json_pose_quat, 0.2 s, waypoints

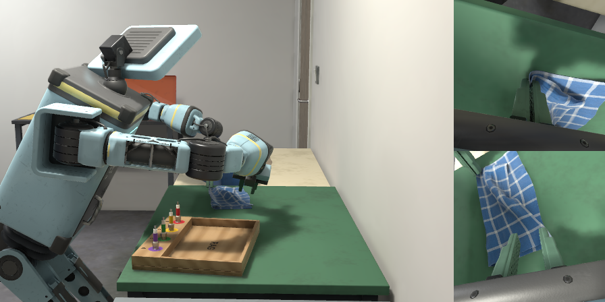R 505 167 67, -15 67 -73, 98 0 -21, 29. L 370 403 22, -1 -35 -94, 100 0 -1, 2. Base. Camera 506 -1806 557, -3 98 -18, 100 3 0
{"right": {"position": [0.505, 0.167, 0.067], "rotation": [0.319, -0.683, -0.631, -0.182], "gripper": 0.029}, "left": {"position": [0.370, 0.403, 0.022], "rotation": [0.121, 0.695, 0.697, -0.128], "gripper": 0.002}, "base": [0.000, 0.000, 0.000]}

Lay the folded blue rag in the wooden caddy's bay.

{"right": {"position": [0.468, 0.164, 0.074], "rotation": [0.248, -0.679, -0.664, -0.191], "gripper": 0.034}, "left": {"gripper": 0.000}}
